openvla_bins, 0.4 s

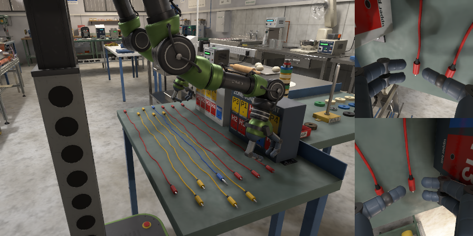R 304 138 826, 32 90 30, 88 -40 25, 23, tips 0 -21 129, 12 20 131, -12 19 131. L 40 -100 1425, 18 78 60, -90 38 -22, 23, tips 0 21 129, 12 -20 131, -12 -20 131. Base. Camera 1280, -1 -93 -37

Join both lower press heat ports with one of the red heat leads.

133 154 131 128 128 128 48 128 128 128 128 129 128 128 128 128 126 148 146 127 127 126 48 128 128 128 128 128 128 128 128 128 128 128 128
